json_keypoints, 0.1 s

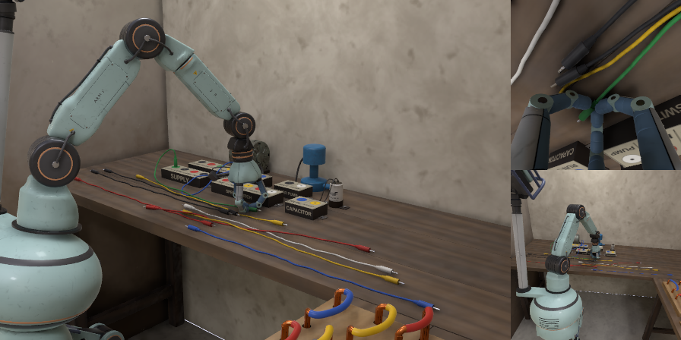R 423 -231 -1, 3 -10 -99, 94 33 0, 6, tips 0 -16 131, 5 5 130, -8 6 130. Base. Camera -760 -1315 560, 72 64 -26, 66 -75 -1
{"arm": {"points": [419.5, -219.6, 117.9, 411.2, -235.3, -1.5, 435.3, -226.8, -1.5], "thumb": [0.0, -15.7, 131.4], "index": [4.8, 4.8, 130.0], "middle": [-7.6, 6.4, 130.4]}, "base": [0.0, 0.0, 0.000]}

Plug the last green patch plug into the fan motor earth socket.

{"arm": {"points": [419.5, -219.6, 122.9, 413.8, -234.4, 3.5, 432.7, -227.7, 3.5], "thumb": [0.0, -6.8, 126.3], "index": [-3.4, -2.3, 123.0], "middle": [-0.1, -0.4, 123.9]}}
